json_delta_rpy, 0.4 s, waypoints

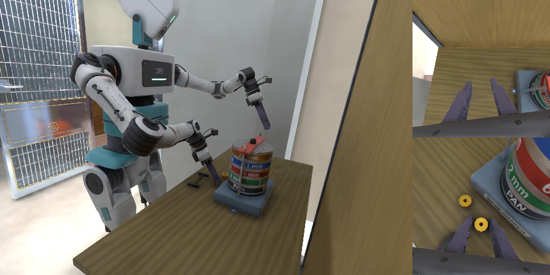R 416 53 780, 42 27 -87, 53 -85 0, 39. L 572 273 1001, 50 3 -87, 5 -100 0, 42. Base. Camera 657 -741 1224, -34 89 -30, 92 38 7

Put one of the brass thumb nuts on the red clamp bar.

{"right": {"position": {"x": 0.0, "y": 0.0, "z": 3.0}, "grip": 0.00}, "base": {"forward": 0.1, "left": -0.1, "turn_left": 0.0}}
